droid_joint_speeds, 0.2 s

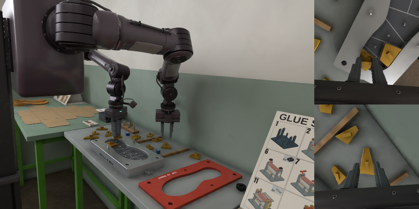R joints 87 6 -113 66 -60 6 98, 556 0 59, 7 10 -99, 81 -58 0, 28. L joints 86 36 -111 118 -70 -14 -75, 353 117 68, 0 0 -100, -91 -42 0, 19. Torso joints 823. Base. Camera -118 -775 399, 61 77 -19, 79 -61 3

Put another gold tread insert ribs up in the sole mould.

[-0.15, 0.02, -0.07, -0.04, 0.13, -0.08, -0.05, 0.74, -0.02, -0.06, -0.15, -0.10, 0.16, -0.05, -0.06, 1.00, -0.005, 0.000, 0.000, 0.00]
